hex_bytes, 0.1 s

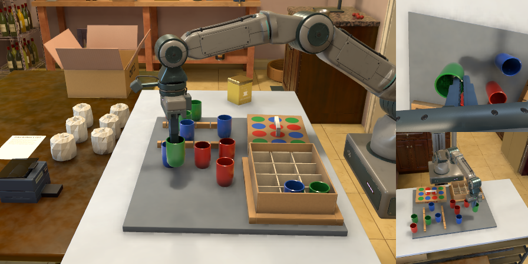R -64 471 949, 0 100 -4, -22 4 97, 5. Base. Camera 632, 0 43 90, 100 0 0

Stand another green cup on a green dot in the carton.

7197697ED800800800F2D800800800
